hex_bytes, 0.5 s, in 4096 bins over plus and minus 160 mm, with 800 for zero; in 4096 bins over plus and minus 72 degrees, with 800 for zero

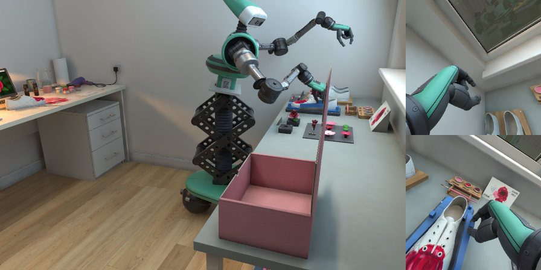R 650 446 1793, 18 97 16, 91 -10 -40, 3, tips 15 34 124, 16 59 125, 7 45 63, -10 43 56, -22 42 50. L 859 154 2027, 35 94 -3, -93 35 11, 13, tips 15 -27 124, 15 -67 125, 6 -43 74, -10 -40 66, -21 -39 60. Base. Camera 519, -1 34 94, 100 2 0

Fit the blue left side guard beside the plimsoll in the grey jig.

7ED80387A7F47F1806FFF800800800800800800800800800800800800800800800800800800800800800DB7800800800800800800800800800800800800800800800800800800
